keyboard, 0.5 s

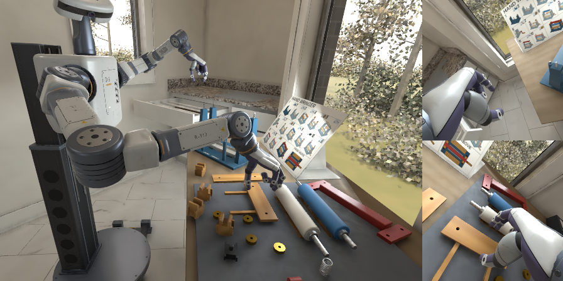R 168 356 580, 0 100 0, 99 0 11, 63, tips 15 8 124, 24 86 126, 6 86 125, -10 41 66, -22 39 60. L -63 107 1241, 0 100 0, -96 0 -27, 25, tips 15 -19 124, 15 -75 125, 6 -43 74, -10 -41 66, -22 -39 60. Base. Camera 1258, 2 35 94, 100 -4 0

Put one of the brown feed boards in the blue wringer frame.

R> a1 f20 s1 e1 L> x1
